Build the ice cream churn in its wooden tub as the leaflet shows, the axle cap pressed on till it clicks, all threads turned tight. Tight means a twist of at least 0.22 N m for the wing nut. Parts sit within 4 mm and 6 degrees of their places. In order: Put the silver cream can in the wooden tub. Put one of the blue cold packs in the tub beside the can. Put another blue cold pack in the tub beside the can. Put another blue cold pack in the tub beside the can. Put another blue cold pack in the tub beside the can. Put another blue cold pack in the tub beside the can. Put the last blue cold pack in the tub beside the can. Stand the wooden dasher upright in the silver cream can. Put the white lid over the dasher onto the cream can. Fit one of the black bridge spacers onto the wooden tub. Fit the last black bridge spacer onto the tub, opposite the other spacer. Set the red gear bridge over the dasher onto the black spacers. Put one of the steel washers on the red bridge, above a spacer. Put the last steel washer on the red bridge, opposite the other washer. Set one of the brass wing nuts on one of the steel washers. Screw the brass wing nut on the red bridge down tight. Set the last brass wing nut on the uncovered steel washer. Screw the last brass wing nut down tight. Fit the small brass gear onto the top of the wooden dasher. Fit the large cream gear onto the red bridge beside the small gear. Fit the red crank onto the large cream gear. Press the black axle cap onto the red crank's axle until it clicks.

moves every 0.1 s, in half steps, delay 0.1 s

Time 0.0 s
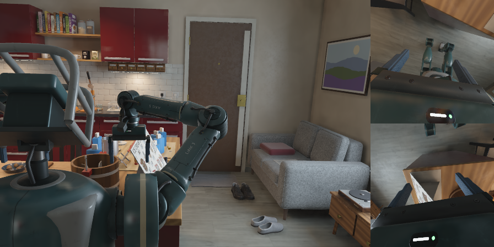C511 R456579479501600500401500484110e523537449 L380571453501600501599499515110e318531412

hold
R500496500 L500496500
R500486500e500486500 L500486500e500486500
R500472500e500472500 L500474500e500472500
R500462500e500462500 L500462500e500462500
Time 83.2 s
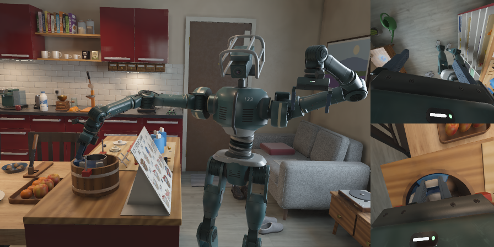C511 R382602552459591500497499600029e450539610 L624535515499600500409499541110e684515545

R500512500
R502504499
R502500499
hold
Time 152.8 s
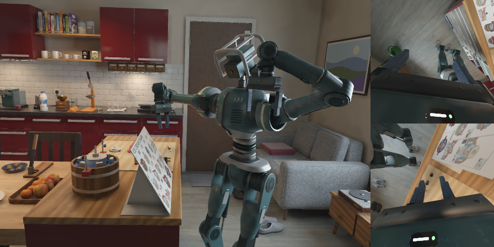C511 R476581615517596480426499433036e475544697 L572535495499600500437499578110e639515495

R511606510501494497500
R508606507499496498500
R507606506
R504594505500498500500
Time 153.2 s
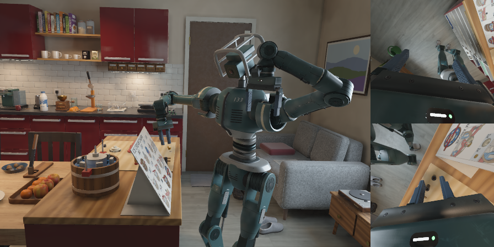C511 R479604617520596480429500429036e479547701 L572535495499600500437499578110e639515495

R501578502
R500554500
R501532502
R501514502
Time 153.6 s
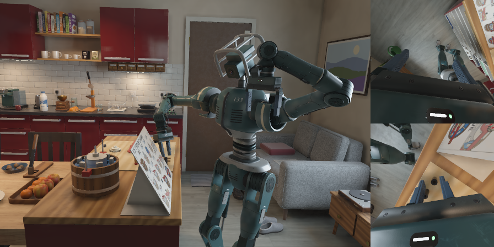C511 R479619617520596481430500429036e478550700 L572535495499600500437499578110e639515495

R500506500
hold
hold
R500498500
hold
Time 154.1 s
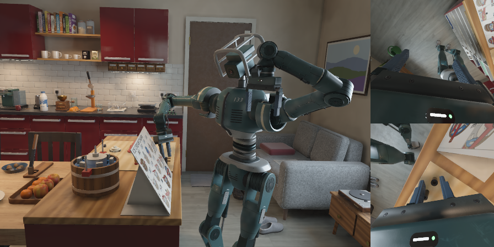C511 R479621617520596480430500429036e478551700 L572535495499600500437499578110e639515495

hold
hold
R493512503
R486524504501498502500
R490530502e492500493
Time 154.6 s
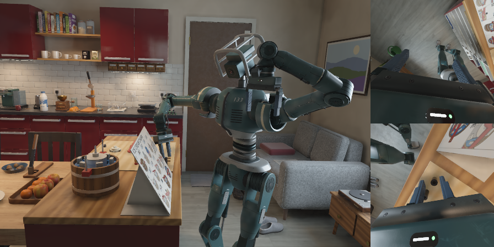C511 R479621617520596480430500429036e478551700 L572535495499600500437499578110e639515495

R498532501
R500526500
R501520502
hold
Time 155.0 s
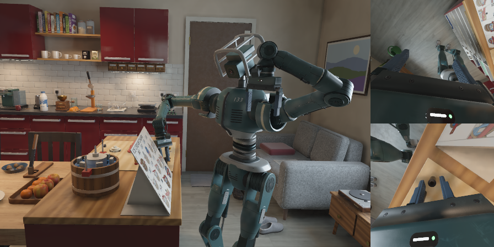C511 R477628618519596481430500428036e476551698 L572535495499600500437499578110e639515495

hold
R500500500
R500500500500500500471
hold
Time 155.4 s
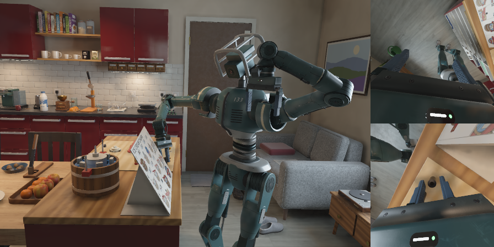C511 R477629618519596481430500428031e476552698 L572535495499600500437499578110e639515495

hold
hold
hold
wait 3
R500478500
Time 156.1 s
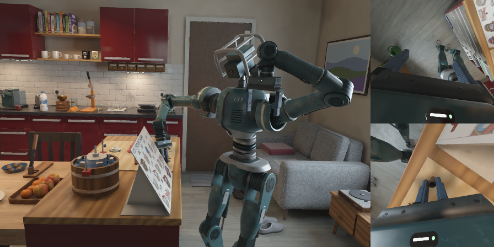C511 R477629618520596481430500428019e476552698 L572535495499600500437499578110e639515495

R496452497500502500500
R483430492500506500500
R467418487500510500500
R449418480502514499500
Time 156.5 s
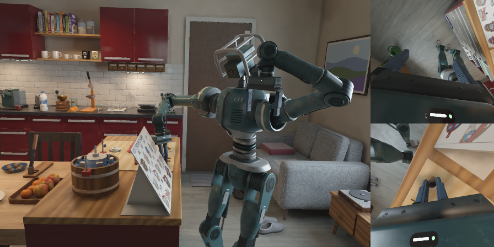C511 R476620617519596480429500430019e477550700 L572535495499600500437499578110e639515495

R436424472502518499500
R427430468503520501500
R422436466501522502500
R418442466501524502500
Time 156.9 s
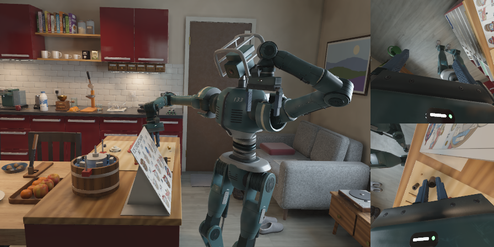C511 R463603612517596479421501439019e474548695 L572535495499600500437499578110e639515495

R416444467501524502500e470490454
R415448465501524502500e470484450
R414448463501524502500e472488445
R412450464501526502500e471488443
